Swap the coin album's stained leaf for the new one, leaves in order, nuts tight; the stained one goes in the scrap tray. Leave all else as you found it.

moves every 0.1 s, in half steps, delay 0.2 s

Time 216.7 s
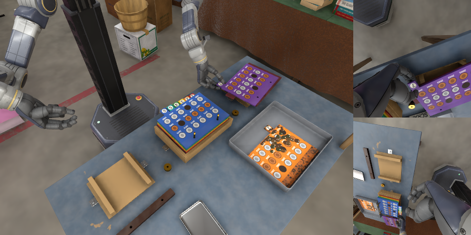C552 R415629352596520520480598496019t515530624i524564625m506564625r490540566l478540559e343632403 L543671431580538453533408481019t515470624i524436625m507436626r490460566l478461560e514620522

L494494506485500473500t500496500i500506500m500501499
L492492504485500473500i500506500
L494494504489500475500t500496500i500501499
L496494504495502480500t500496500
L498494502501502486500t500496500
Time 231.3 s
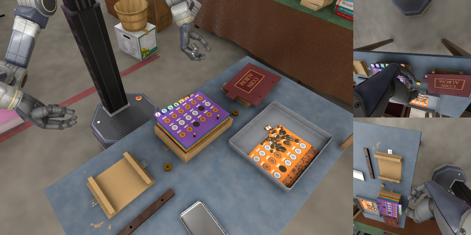C552 R415629352596520520480598496019t515530624i524564625m506564625r490540566l478540559e343632403 L524632436583548472554418519019t515470624i524436625m506436626r490460566l478461560e509626513

L557464523491474522500
L557464523491474522500
L555464523491474524500
L555464523493474524500
L553466522493476522500
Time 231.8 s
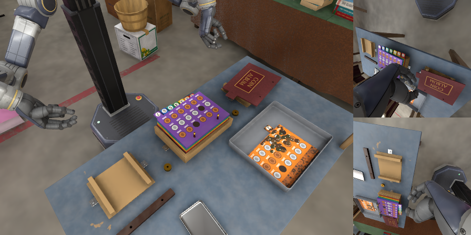C552 R415629352596520520480598496019t515530624i524564625m506564625r490540566l478540559e343632403 L540623442575565488564434540019t515470624i524436625m506436626r490460566l478461560e512619513

L543474518495482516500
L529482515496488510500
L514490507496494504500
hold
L498498502500500500500
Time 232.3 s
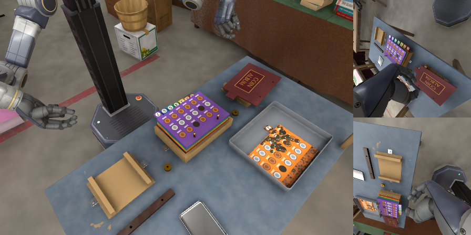C552 R415629352596520520480598496019t515530624i524564625m506564625r490540566l478540559e343632403 L551617447564577496566448554019t515470624i524436625m506436626r490460566l478461560e515611512

hold
B501500500
B507501500
B517502500
B529503500
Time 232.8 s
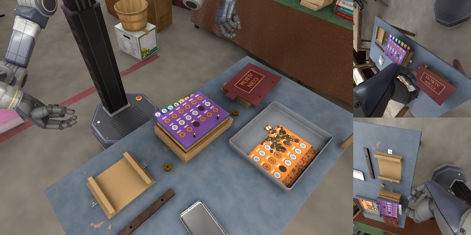C552 R415629352596520520480598496019t515530624i524564625m506564625r490540566l478540559e343632403 L551616447564577496566448554019t515470624i524436625m506436626r490460566l478461560e515611512

B539503500
B545504499
B546504499
B543504500
B536503500
